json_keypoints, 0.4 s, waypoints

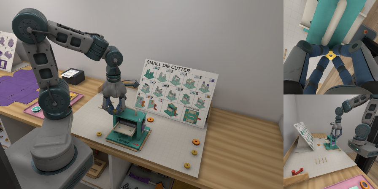R 362 -73 167, 0 -1 -100, -95 30 -1, 17, tips 0 -18 156, 18 0 156, 0 18 156, -18 0 157. Base. Camera -269 -471 711, 78 33 -52, 41 -91 5
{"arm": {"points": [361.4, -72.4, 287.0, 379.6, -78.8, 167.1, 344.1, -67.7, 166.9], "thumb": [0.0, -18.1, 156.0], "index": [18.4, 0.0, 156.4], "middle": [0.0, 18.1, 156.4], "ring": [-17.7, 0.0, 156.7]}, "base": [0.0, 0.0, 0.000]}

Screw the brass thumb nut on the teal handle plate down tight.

{"arm": {"points": [360.5, -72.1, 286.9, 380.8, -79.6, 167.0, 340.9, -66.3, 166.8], "thumb": [0.0, -21.7, 156.2], "index": [21.8, 0.0, 156.5], "middle": [0.0, 21.4, 156.5], "ring": [-21.2, 0.0, 156.9]}}
